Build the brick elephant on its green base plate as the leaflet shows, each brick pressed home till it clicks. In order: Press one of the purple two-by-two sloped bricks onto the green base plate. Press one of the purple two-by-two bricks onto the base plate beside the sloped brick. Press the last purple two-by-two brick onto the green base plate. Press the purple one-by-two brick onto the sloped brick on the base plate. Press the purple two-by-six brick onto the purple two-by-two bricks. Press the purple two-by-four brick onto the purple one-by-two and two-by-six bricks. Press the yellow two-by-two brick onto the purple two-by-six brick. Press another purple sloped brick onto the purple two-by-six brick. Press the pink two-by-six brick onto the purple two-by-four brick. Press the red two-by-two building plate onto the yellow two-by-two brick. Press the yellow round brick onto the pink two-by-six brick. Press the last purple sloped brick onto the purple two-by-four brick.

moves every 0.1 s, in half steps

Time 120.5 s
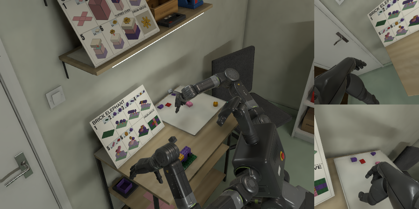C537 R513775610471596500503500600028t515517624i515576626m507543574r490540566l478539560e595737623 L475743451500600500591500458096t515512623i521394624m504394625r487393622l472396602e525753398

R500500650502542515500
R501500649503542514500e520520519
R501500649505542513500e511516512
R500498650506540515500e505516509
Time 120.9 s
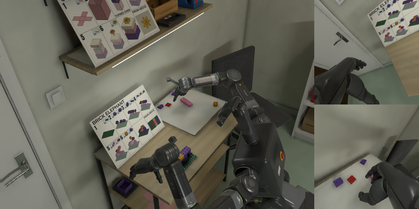C537 R513775635465593509527500596028t515517624i515576626m507543574r490540566l478539560e600741627 L475743451500600500591500458096t515512623i521394624m504394625r487393622l472396602e525753398

R499500648506538515500e494520506
R498508643507538512500e479522500
R499520632507538512500e469526497
R498536607509534511500e463526496
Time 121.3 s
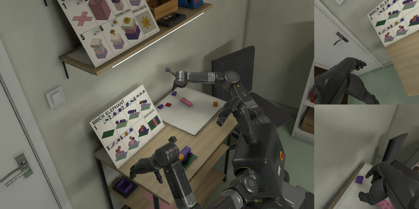C537 R513777667461589524553500585028t515517624i515576626m507543574r490540566l478539560e597745628 L475743451500600500591500458096t515512623i521394624m504394625r487393622l472396602e525753398

R499550576508532509500
R499558542507528508500
R498556517507524508500
R499534503
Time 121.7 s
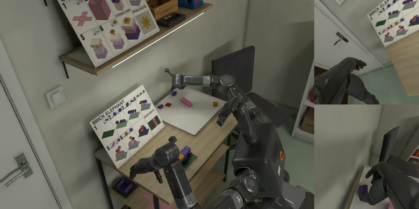C537 R513787679462586535568500573028t515517624i515576626m507543574r490540566l478539560e592751627 L475743451500600500591500458096t515512623i521394624m504394625r487393622l472396602e525753398

R502512499
hold
hold
hold
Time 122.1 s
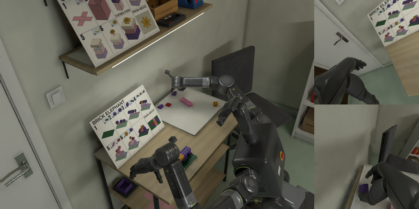C537 R514789679462585537570500572028t515517624i515576626m507543574r490540566l478539560e592752627 L475743451500600500591500458096t515512623i521394624m504394625r487393622l472396602e525753398

hold
hold
R501498497
hold
hold
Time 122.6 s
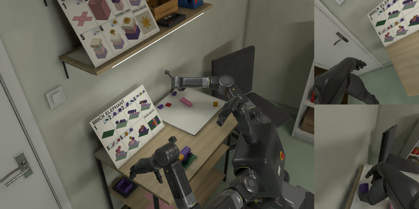C537 R513789678462585537570500572028t515517624i515576626m507543574r490540566l478539560e591752627 L475743451500600500591500458096t515512623i521394624m504394625r487393622l472396602e525753398

hold
R503496501493482492500
R504494502489462485500
R505494504486448480500
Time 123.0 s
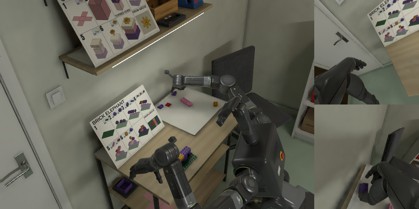C537 R513789678463589527558500581028t515517624i515576626m507543574r490540566l478539560e593751628 L475743451500600500591500458096t515512623i521394624m504394625r487393622l472396602e525753398

R504498502488450479500e524494510
R501498502492466486500
hold
hold
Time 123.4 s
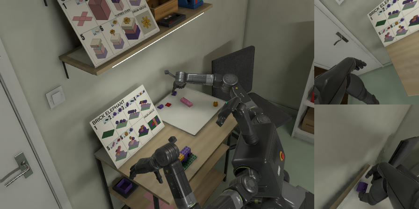C537 R513789678466593515541500591028t515517624i515576626m507543574r490540566l478539560e597751630 L475743451500600500591500458096t515512623i521394624m504394625r487393622l472396602e525753398

R503498498
hold
hold
R503512501t500505500i500495500
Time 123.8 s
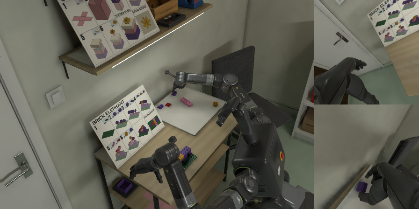C537 R513789678466593516541500591028t515517624i515576626m507543574r490540566l478539560e598751630 L475743451500600500591500458096t515512623i521394624m504394625r487393622l472396602e525753398

R504526500500502500500
R504532500t500505500i500495500
R502524499t500504500i500495500
R502512499t500504500i500495500
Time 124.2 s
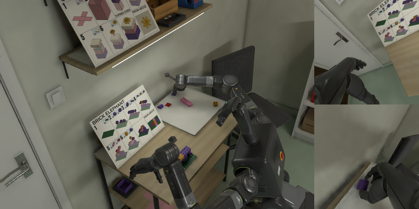C537 R514794678466593516542500591019t515522624i516570626m507543574r490540566l478539560e598753630 L475743451500600500591500458096t515512623i521394624m504394625r487393622l472396602e525753398

Rt500504500i500494500
Rt499505500i499499500
Rt500508498i501491497m500500499r500500499l501500499
Rt501517495i502482494m500500497r500500497l501500497
Rt502524492i504475491
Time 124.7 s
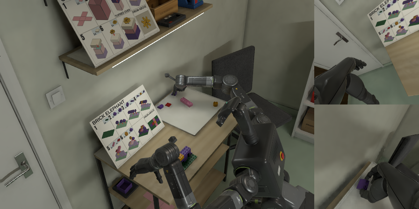C537 R514795678466593516542500591015t515525624i515567625m507543573r490540565l479539559e598753631 L475743451500600500591500458096t515512623i521394624m504394625r487393622l472396602e525753398

Rm500500497r500500497l501500497
Ri504476492m500500497r500500497l501501497
Rm500500497
R503484501m500500497r500500497l500500498
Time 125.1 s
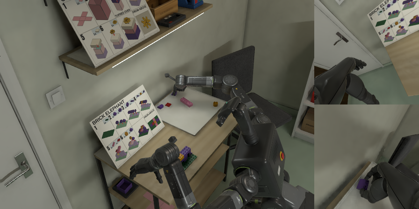C537 R514795678466593516542500591014t515526624i516566625m507543569r490540561l479540555e598753631 L475743451500600500591500458096t515512623i521394624m504394625r487393622l472396602e525753398

R503462501500496500500m500500497r500501497l500500498
R502432492500492500500
R502410478500486500500m500500497r500501498l500501498e507464489
R501406449500480500500
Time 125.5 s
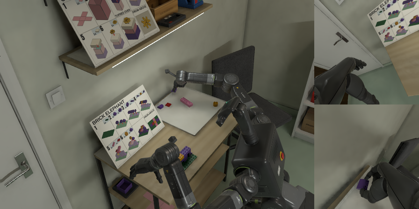C537 R514787677465593515539500592014t515526624i516566625m507543566r490541558l479540553e599749630 L475743451500600500591500458096t515512623i521394624m504394625r487393622l472396602e525753398

R502420409500476500500
R502446377500474500500m500501498r500501499l500501499
R501472359500474500500e517478497
R501488355500472500500e509480495
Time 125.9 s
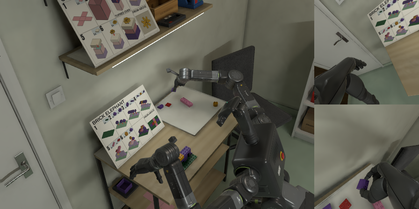C537 R513773656463593509522499598014t515526624i516566625m507544563r490542557l478541551e604744629 L475743451500600500591500458096t515512623i521394624m504394625r487393622l472396602e525753398

R500496353497472499500m500501500r499501499e499486494
R501498352497472499500e491488492
R500498350497470499500e483484487
R500500350500468500500e476480482
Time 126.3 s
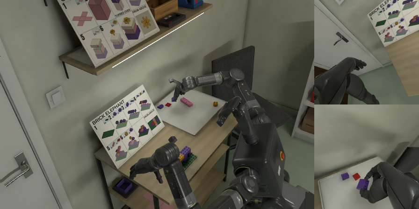C537 R512773627462593502503500600015t515526624i516566625m507545563r490542556l478541551e603740628 L475743451500600500591500458096t515512623i521394624m504394625r487393622l472396602e525753398

R499500351499468498500e469480478
R499498351497468499500e464476472
R500498353497468499500
R501498355498468501500
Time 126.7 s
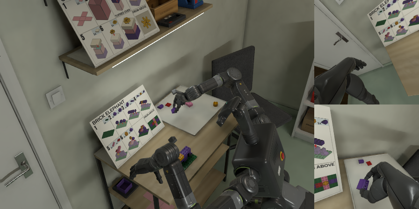C537 R510773599463593494482500598015t515526624i516566625m507545563r490542556l478541551e597736623 L475743451500600500591500458096t515512623i521394624m504394625r487393622l472396602e525753398

R501498352500468500500
R502500354500468500500e445476451
R501498355498468501500e444474442
R501498355497468499500t503524492e445476439
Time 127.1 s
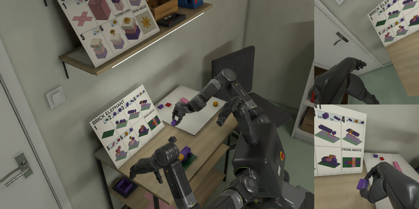C537 R509773570465593486462499593015t515526624i516566625m507545563r490542556l478541551e586731614 L475743451500600500591500458096t515512623i521394624m504394625r487393622l472396602e525753398

R501498355497470499500e440480431
R499498356500470500500e439484424
R501498355500472500500e442484418
R500500362498472501500e447488415
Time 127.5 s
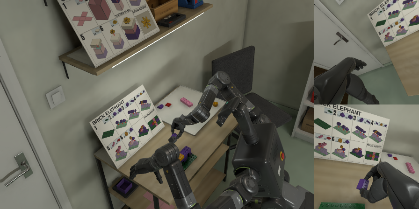C537 R508773542469593480445500583015t516526624i516567625m507545563r490542556l478541551e574727600 L475743451500600500591500458096t515512623i521394624m504394625r487393622l472396602e525753398

R500498369498472501500
R501502384498472501500
R501508405500476500500
R501514428498478501500
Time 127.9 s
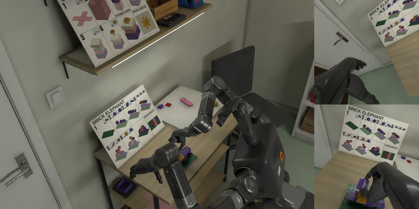C537 R507774520473593475432500574015t516526624i516567625m507545563r490542556l478541551e566726586 L475743451500600500591500458096t515512623i521394624m504394625r487393622l472396602e525753398

R501522453498480501500
R502522478498484501500
hold
R503502501
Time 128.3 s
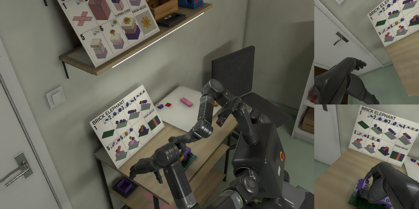C537 R507778512476593472424500565015t516526624i516567625m507545563r490542556l478541551e563729584 L475743451500600500591500458096t515512623i521394624m504394625r487393622l472396602e525753398

R503498501
hold
hold
R505506502e503496501
R509514504e500500500
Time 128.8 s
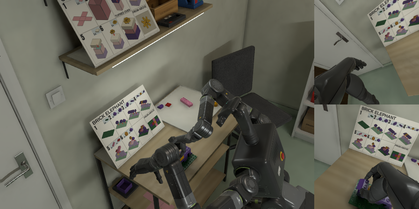C537 R507778512476593471424500565015t516526624i516567625m507545563r490542556l478541551e563729584 L475743451500600500591500458096t515512623i521394624m504394625r487393622l472396602e525753398

R509522504
R506522503
R505518504
R505510504
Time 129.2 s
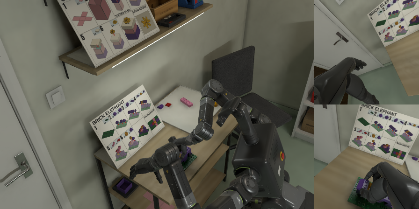C537 R508782512476593471424500565015t516526624i516567625m507545563r490542556l478541551e563730585 L475743451500600500591500458096t515512623i521394624m504394625r487393622l472396602e525753398

R504504502
R503502501
R503504501
R503506501
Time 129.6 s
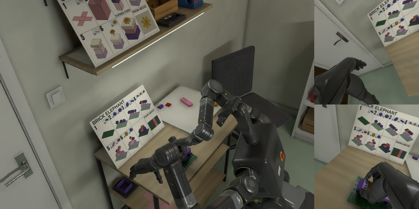C537 R508784513476593471424500565015t516526624i516567625m507545563r490542556l478541551e562731585 L475743451500600500591500458096t515512623i521394624m504394625r487393622l472396602e525753398

R503514501t504523493
R503518501
R503522501
R501522502
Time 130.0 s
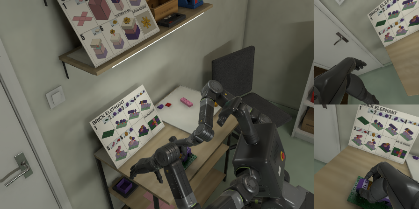C537 R508785513475592471424499565015t518526624i517567625m507545563r490542556l478541551e562731585 L475743451500600500591500458096t515512623i521394624m504394625r487393622l472396602e525753398

hold
hold
R502508499t500524493
R502502499
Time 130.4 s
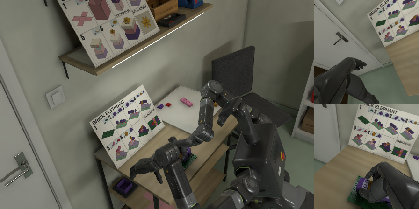C537 R508786513475592471424500565015t518526624i517566625m507545563r490542556l478541551e562732586 L475743451500600500591500458096t515512623i521394624m504394625r487393622l472396602e525753398

hold
hold
hold
R503500501
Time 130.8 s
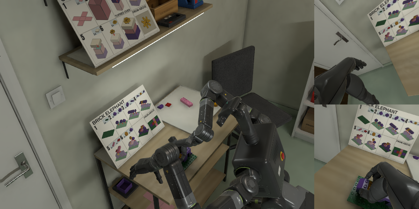C537 R508785513475593471424500565015t517526624i516566625m507545563r490542556l478541551e562732585 L475743451500600500591500458096t515512623i521394624m504394625r487393622l472396602e525753398

R503496501
R503492501
R503490501
hold
